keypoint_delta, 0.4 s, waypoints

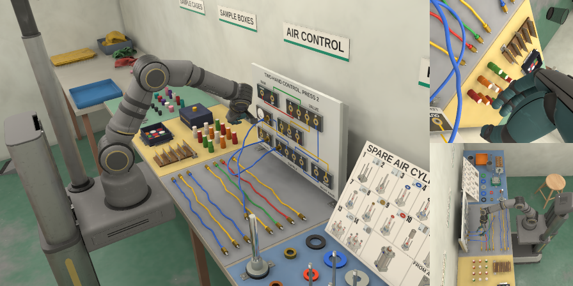R 22 666 1389, 47 56 68, -87 40 28, 23, tips 13 22 104, 18 57 105, 3 57 105. Base. Camera 881, -6 48 88, 99 12 0

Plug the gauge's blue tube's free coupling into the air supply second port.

R524479471417542522407542474t500500500i500500500m500499500 B500500500
